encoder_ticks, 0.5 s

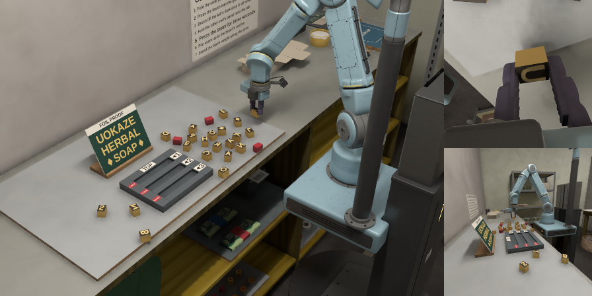R joints 30 22 38 131 -35 40 -63, 422 9 73, -1 0 -100, 98 -19 -1, 26. Torso joints 439. Camera -496 1366 1064, 51 -64 -57, -78 -62 0
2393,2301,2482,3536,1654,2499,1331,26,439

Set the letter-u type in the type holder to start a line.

2242,2321,2498,3461,1641,2573,1420,0,439
